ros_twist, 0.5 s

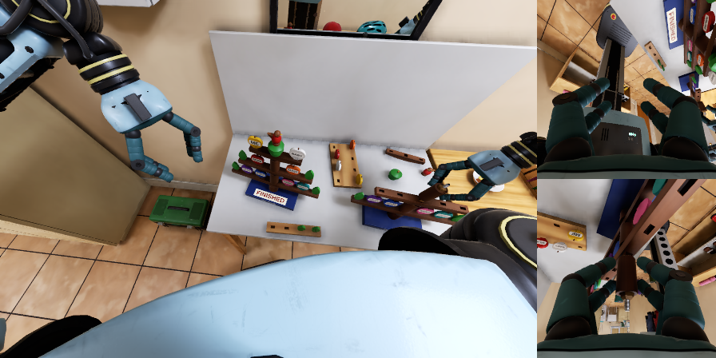R 216 -532 221, 0 47 -88, -100 -2 -1, 26, tips 19 -21 131, 19 21 131, -19 22 131, -19 -21 131. L 343 96 390, -37 -20 -91, 48 -88 0, 43, tips 19 29 131, 19 -30 131, -19 -30 131, -19 29 131. Base. Head -14 60. Camera 117 -18 661, 48 -12 -87, -24 -97 0

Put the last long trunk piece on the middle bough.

right_twist: {linear: {x: -0.001, y: 0.000, z: -0.013}, angular: {x: 0.00, y: 0.00, z: 0.00}}
right_gripper: {position: 0.026}
right_thumb: {thumb_x: 0.000, thumb_y: 0.000, thumb_z: 0.000}
right_index: {index_x: 0.000, index_y: 0.000, index_z: 0.000}
right_middle: {middle_x: 0.000, middle_y: 0.000, middle_z: -0.002}
right_ring: {ring_x: 0.000, ring_y: 0.003, ring_z: 0.001}
left_twist: {linear: {x: 0.000, y: 0.000, z: 0.000}, angular: {x: 0.00, y: 0.00, z: 0.00}}
left_gripper: {position: 0.043}
left_thumb: {thumb_x: 0.000, thumb_y: 0.000, thumb_z: 0.000}
left_index: {index_x: 0.000, index_y: 0.000, index_z: 0.000}
left_middle: {middle_x: 0.000, middle_y: 0.000, middle_z: 0.000}
left_ring: {ring_x: 0.000, ring_y: 0.000, ring_z: 0.000}
cmd_vel: {linear: {x: 0.000, y: 0.000}, angular: {z: 0.000}}
head: {pan: 0.00, tilt: 0.00}
